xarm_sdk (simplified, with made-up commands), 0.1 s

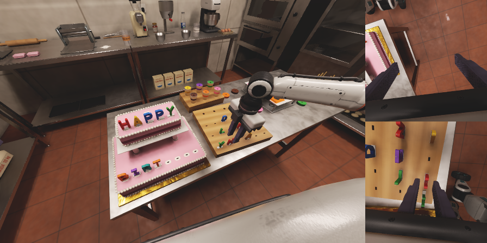R 396 -318 98, 0 0 -100, -100 -6 0, 30. L 392 411 320, 0 1 -100, 0 100 1, 128. Base. Head -15 48. Camera 146 -20 552, 65 -17 -74, -26 -97 0
right.set_servo_cartesian([395.5, -318.4, 97.8, 179.8, -0.1, -86.6])
right.set_gripper_position(196)
left.set_servo_cartesian([392.4, 411.3, 320.4, 179.7, -0.1, -180.0])
left.set_gripper_position(850)
base.move(0.0, 0.0, 0.0)
head.move(-14.9, 48.0)

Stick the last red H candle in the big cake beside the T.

right.set_servo_cartesian([395.5, -318.4, 79.8, 179.9, 0.0, -86.6])
left.set_servo_cartesian([392.4, 411.4, 320.0, 179.7, -0.1, -180.0])
head.move(-15.1, 48.0)
